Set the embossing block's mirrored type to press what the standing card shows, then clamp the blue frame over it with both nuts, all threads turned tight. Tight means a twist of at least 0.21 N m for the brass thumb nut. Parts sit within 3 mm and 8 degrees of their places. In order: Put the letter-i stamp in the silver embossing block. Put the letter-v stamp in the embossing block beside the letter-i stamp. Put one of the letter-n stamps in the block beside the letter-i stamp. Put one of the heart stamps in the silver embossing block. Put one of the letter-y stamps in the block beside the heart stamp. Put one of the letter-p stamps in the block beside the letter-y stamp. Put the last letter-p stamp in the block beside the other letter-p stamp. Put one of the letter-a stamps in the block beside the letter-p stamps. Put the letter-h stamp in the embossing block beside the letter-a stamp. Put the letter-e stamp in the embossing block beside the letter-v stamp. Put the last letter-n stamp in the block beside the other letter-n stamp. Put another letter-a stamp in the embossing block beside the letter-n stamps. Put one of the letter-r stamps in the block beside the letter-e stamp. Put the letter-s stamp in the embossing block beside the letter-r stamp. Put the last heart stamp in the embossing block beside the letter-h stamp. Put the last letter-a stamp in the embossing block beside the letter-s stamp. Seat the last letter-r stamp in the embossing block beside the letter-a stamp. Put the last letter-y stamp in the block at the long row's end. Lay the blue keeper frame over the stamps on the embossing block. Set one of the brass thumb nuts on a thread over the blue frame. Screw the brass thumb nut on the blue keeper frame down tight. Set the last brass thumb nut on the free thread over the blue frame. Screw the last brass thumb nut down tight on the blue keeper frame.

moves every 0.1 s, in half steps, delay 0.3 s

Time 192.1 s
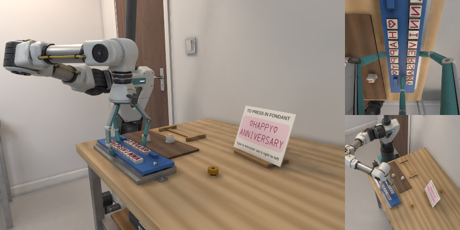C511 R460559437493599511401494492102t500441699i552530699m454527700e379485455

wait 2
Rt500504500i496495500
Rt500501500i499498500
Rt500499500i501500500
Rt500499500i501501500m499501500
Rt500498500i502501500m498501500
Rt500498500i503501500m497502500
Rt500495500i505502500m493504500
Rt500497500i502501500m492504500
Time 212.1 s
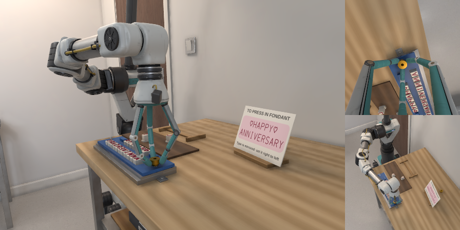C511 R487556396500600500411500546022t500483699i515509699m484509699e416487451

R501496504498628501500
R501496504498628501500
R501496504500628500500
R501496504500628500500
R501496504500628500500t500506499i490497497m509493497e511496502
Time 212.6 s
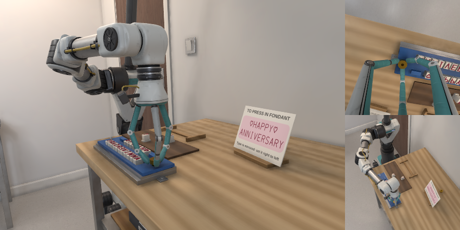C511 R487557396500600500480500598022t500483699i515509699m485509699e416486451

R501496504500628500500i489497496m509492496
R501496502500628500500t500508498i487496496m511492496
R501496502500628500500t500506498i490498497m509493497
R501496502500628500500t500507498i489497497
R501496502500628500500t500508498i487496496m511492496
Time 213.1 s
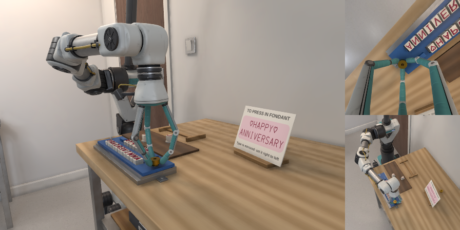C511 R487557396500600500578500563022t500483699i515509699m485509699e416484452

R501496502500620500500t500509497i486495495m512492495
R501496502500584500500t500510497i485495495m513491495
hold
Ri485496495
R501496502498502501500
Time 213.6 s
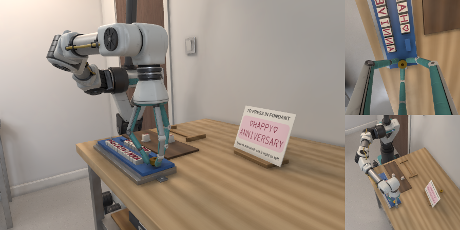C511 R487557396500600500598500481022t500483699i516509699m485509699e416483452

hold
hold
R499496503500514500500t500507498i489497497m510494497
R499496503500528500500t500502499i496499499m503498499e507500502
R499496503500526500500t500499500i501500500m499500500
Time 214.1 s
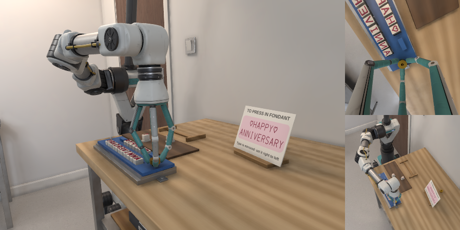C511 R487557396500600500593500463022t500483699i515509699m485508699e417483452

Rt500499500i501501500m499500500
Rt500498500i501501500m498500500
Rt500498500i501502500m498501500
Rt500496500i503503500m496502500
Rt500496500i503502500m496502500
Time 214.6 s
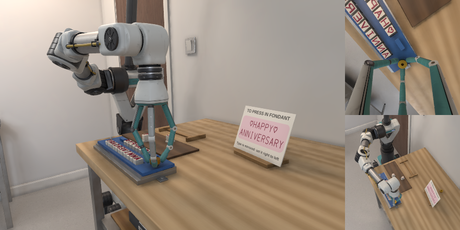C511 R487556396500600500587500451026t500481699i518509699m484510700e417481452

hold
Rm499501500
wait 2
R501496504500456500500
R501496504500412500500
R501496502500380500500
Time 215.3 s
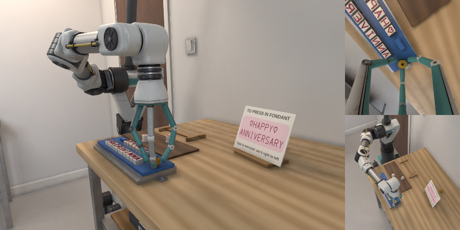C511 R487556396500600500587500451035t500476699i521512700m479512700e417481452

R499498503500372500500
R499498503500370500500
R499498504500370500500
R501496504500370500500
R501496504499370498500
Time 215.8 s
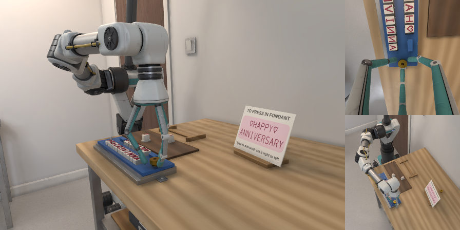C511 R487556396500600500598500521035t500476699i521512700m479512700e416484452

R501496504500370500500e506510500
R499498504500370500500
R501496504498370501500
R501498504500370500500
R499498503500370500500
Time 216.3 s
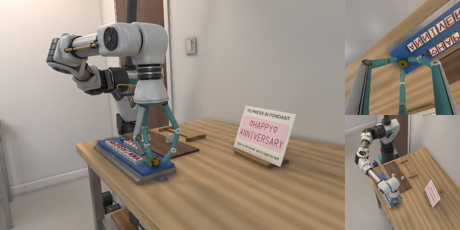C511 R487556396500600500535500594035t500476699i521512700m479512700e416485451

R499496503500370500500
R499496503499370498500
R501496504499370498500
R501498504500370500500e508510499
R501498504498370501500
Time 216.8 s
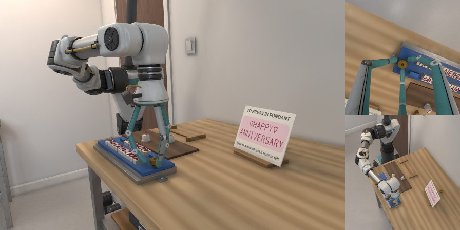C511 R487556396500600501448499585035t500476699i521512700m479512700e416487451

R499496504498370501500
R499496504500370500500
R499498503500370500500
R501496502500370500500
R501496502500370500500e509504501
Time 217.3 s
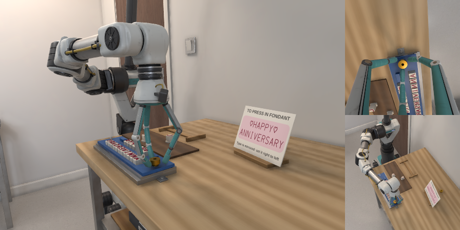C511 R487556396500600500400500491035t500476699i521512700m479512700e416488451

R501496504500370500500
R501496504500370500500
R499498504500370500500t500502500i497499500m503498500
R499498503500372500500t500504500i495498500m505497500
R499498504500376500500t500504500i496498500
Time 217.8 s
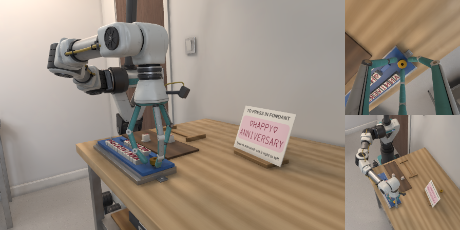C511 R487556396500600500445500416035t500476699i521512700m479512700e416488450

R499496504500400500500t500504500i496497500m504497500
R501496504500430500500t500504500i497498500
R501496502500472500500t500502499i495497498m505497498
R501498502500512500500t500506498i491495497m511495496
R499498503500558500500t500507498i491495497
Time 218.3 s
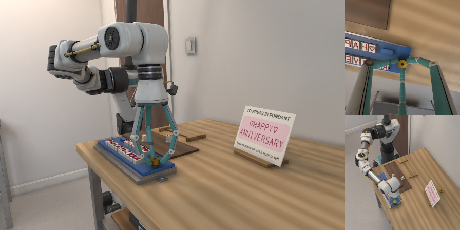C511 R487556396500600500536500407025t500480699i517510700m484509700e415490450

R499496504500596500500t500507498
R499496504500618500500i490497497
R501496504500626500500i490497497e509496501
R501496504500628500500
R501496504498628501500
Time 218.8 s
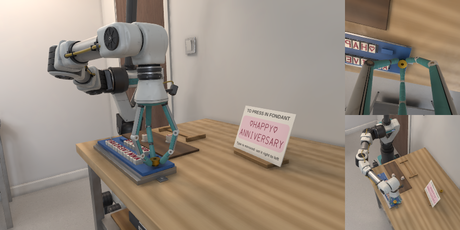C511 R487556396500600500520500402022t500482699i516508699m485509699e415490450

R501496504500628500500
R501496502500628500500
R501496502500628500500i490498497m508493497
R499496503500628500500
R499496504500628500500
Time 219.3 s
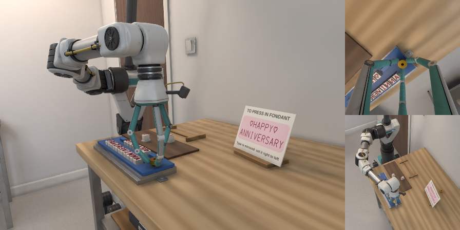C511 R487556396500600500430500428022t500482699i516508699m485509699e415488450

R499496504500628500500m510493496e509496501
R501496504500628500500
R501496504500628500500i489497496m511493496
R501498504500628500500
R501498504500628500500t500506498
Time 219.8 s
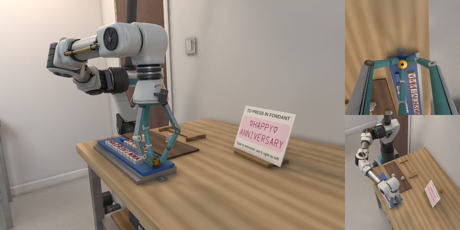C511 R487556396500600501402500519022t500482699i515509699m485508699e415488451

R501496504500628500500
R501496504501628502500
R501496504501628502500t500507498i487496496m512491495
R501496504500628500500t500506499i488497497m510492496e508492504
R501496504498628501500t500505499i489497497
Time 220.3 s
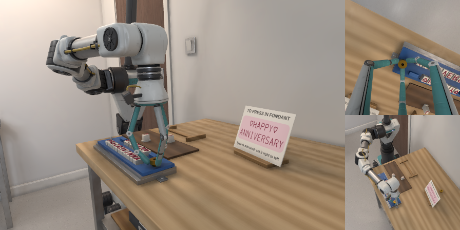C511 R487556396501600500471500596022t500483698i515509699m485509699e416486451

R501496504500628500500t500506498i487497496m511492496
R501498504500628500500t500507498i487496496
R501496502500626500500t500508497i486496495m512492495
R501496502500626500500i485496495m513491495
R501496502500628500500
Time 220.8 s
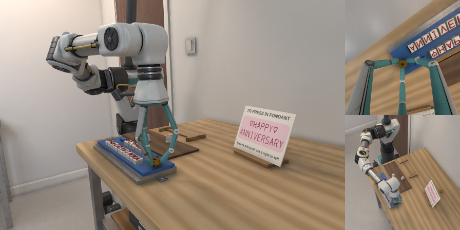C511 R487557396500600500564500577022t500482699i515509699m485508699e416484452

R501496502500628500500
R501496502500622500500
R501496502500584500500
R499496503500542500500
hold
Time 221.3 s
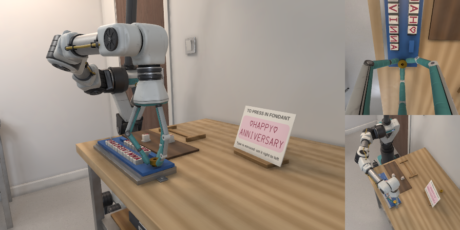C511 R487557396500600500599500489022t500482698i515509699m485508699e416483452

hold
hold
R501496502498516501500t500506498i489497497m510494496
R501496502498530501500t500502499i496499499m503498499
R501496502500526500500t500499500i500501500m499500500
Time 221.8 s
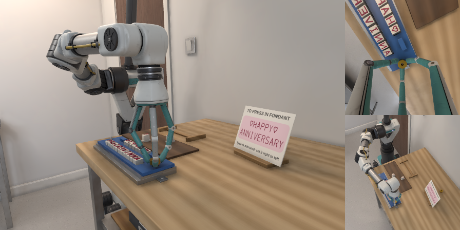C511 R487557396500600500593500463022t500482698i515509699m485508699e416483452

R499496503500514500500t500499500i501501500m499500500
Rt500499500i501502500m498501500
Rt500498500i501502500m498501500
Rt500497500i502502500m497501500
R501498504500492500500t500499500m498501500
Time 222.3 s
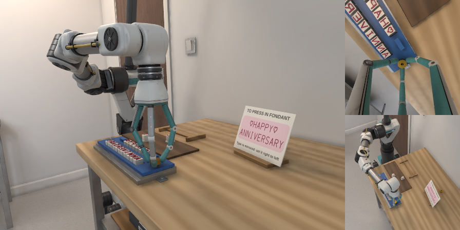C511 R487556396500600500587500450025t500480698i517509699m484509699e416482452

R501498504500456500500t500499500i502501500m497502500
R501498504500414500500t500499501
R499498504500384500500i501501500e506510498
R499498504500372500500t500499501
R499496504500370500500t500499500m500501500
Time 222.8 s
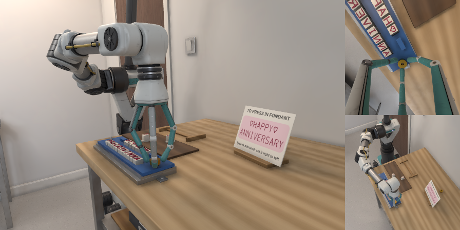C511 R487556396500600500596500472034t500477699i520512699m479511699e416483452

R499496504500370500500
R499498503498370501500
R501496502498370501500
R501496504500370500500
R501498504500370500500
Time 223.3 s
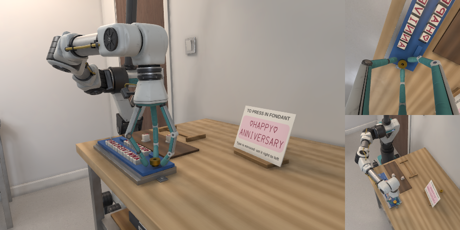C511 R487557396500600500576500565035t500476699i521512699m479512699e416484452

R499498503500370500500
R499496503500370500500e506506500
R499496503500370500500
R501496504500370500500
R501496504500370500500
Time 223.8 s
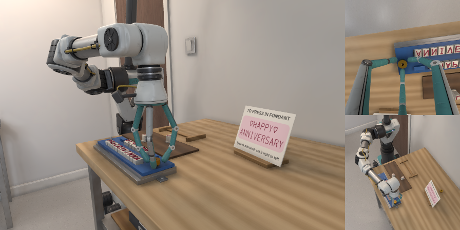C511 R487557396500600500486500599035t500476699i521512699m479512699e416486451

R499498504499370498500
R499498504499368498500
R499498504500368500500
R501496502498370501500
R501496502498370501500
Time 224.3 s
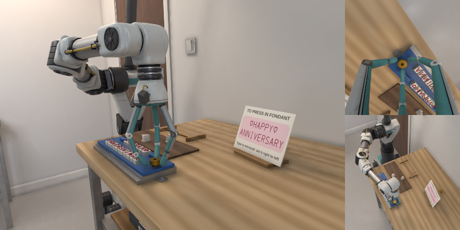C511 R487556396500600500413500550035t500476699i521512699m479512699e416487451

R499496504500370500500
R499498504500370500500
R501498504500370500500e508506499
R501498502500370500500
R499496503500370500500
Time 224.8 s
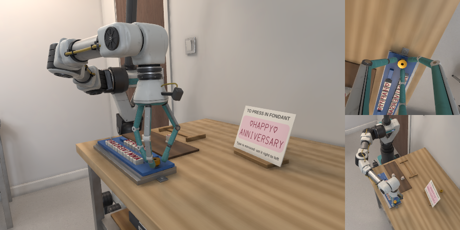C511 R487556396500600500417500444035t500476699i521512699m479512699e415489450

R499496504500370500500t500502500i498498500m502499500
R499498504500370500500t500505500i496497500m504497500
R499498504500374500500i496497500m504497500
R501498504500398500500t500505500i496498500m504497500
R501496502500430500500t500501499i497499499m502499499
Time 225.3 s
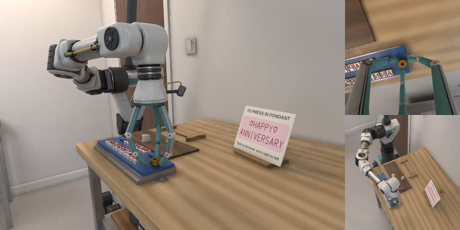C511 R487556396500600500492500400033t500477699i519511699m480512699e415489450

R501496502500474500500t500505498i493496497m507497497
R501496502500512500500t500507498i491494497m509496497
R499496504500558500500i492494497m507497498
R499496504500596500500e507494502
R501496504500618500500m506496498
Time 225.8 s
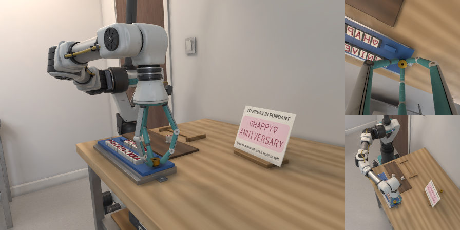C511 R487557396500600500546500411023t500482699i516509699m485508698e415491450

R501496504498626501500i491496497m506495498
R501496502498628501500
R501496502500628500500
R501496502500628500500t500507498i490495497m507495498
R499496503500628500500i491495497
